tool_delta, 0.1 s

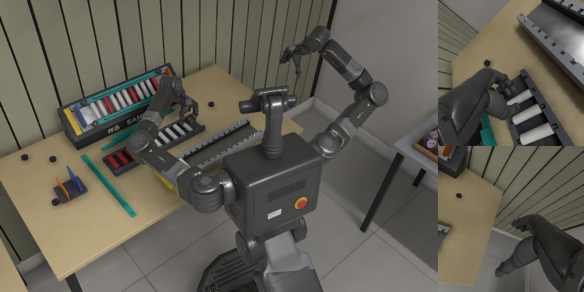R 330 993 1440, 0 100 0, -46 0 89, 96, tips 15 -12 123, 21 106 124, 4 106 125, -13 107 122, -28 104 102. L -98 1211 1344, -16 98 -13, -76 -21 -62, 25, tips 15 -27 124, 24 -66 125, 6 -67 125, -10 -41 66, -22 -39 59. Base. Camera 1260, 2 71 70, 100 -3 0

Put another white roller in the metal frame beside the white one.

R500500500t500500500 L501499506500500500501t500500500i500501500m500500500r500500500l500500500 B500500500
